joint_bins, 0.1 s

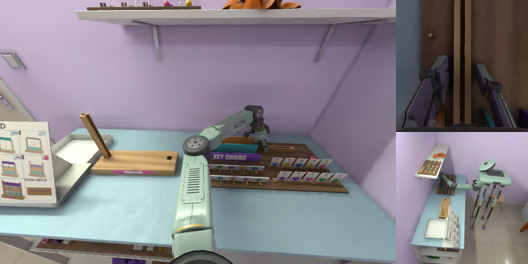R joints -9 88 81 62 79 75 -140, 836 -351 38, 0 -47 -88, -100 0 0, 40. Torso joints 610. Base. Head 3 36. Camera 243 4 555, 81 4 -59, 5 -100 0

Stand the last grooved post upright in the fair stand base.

128 128 128 128 128 128 128 25 128 128 128 128 128 128
